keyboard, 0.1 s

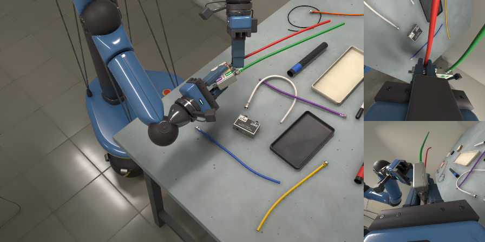R 104 712 629, 71 -13 69, 53 75 -40, 24. L 141 711 672, 3 83 -55, 2 -55 -83, 10. Base. Camera 932, -1 83 56, 100 1 0

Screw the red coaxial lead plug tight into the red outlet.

R> x23 L> r1 s1 k8 e4 l3 x10
